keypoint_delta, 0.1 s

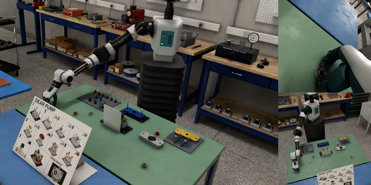R -507 890 1553, 0 100 0, -61 0 -79, 28, tips 15 25 124, 24 68 125, 6 68 125, -10 40 66, -21 39 60. Base. Camera 905, 4 43 90, 100 -9 0

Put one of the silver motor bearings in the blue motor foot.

R500499500489500487509500513t501510498i499496499m500496499r500500497l501500497 B500500500
